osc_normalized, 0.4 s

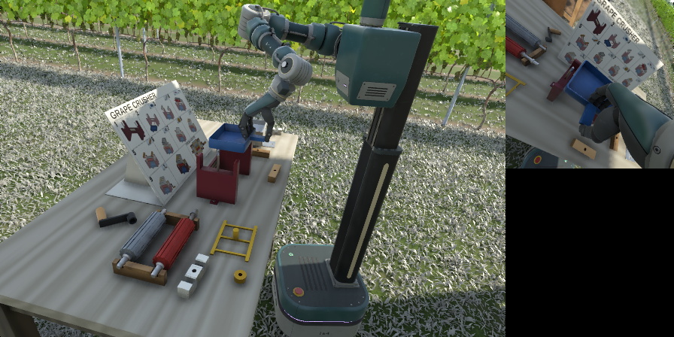R 375 146 970, -11 3 -99, 96 -26 -11, 42, tips 15 19 124, 21 77 125, 4 77 125, -12 76 122, -28 74 109. Base. Camera 455 986 1325, -8 -87 -48, -100 4 8

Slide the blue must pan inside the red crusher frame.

[-0.006, -0.041, -0.382, -0.032, -0.038, 0.011, 0.42, 0.000, 0.000, 0.000, 0.000, 0.000, 0.000, 0.000, 0.000, 0.000, 0.000, 0.000, 0.000, 0.000, 0.000, 0.000, 0.000, 0.000, 0.000]
